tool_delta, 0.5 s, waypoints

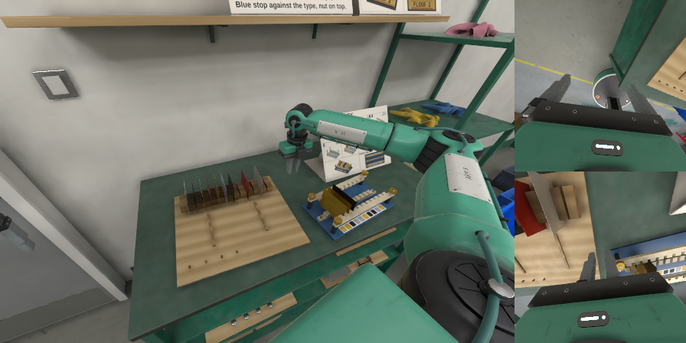R 134 462 597, 0 100 0, 92 0 39, 18. L -507 360 185, 0 100 0, 85 0 53, 110. Base. Head -32 38. Camera 623, 0 62 78, 100 0 0

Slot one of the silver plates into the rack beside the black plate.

R595404512499501506500 L500499500500500500500 B500500500
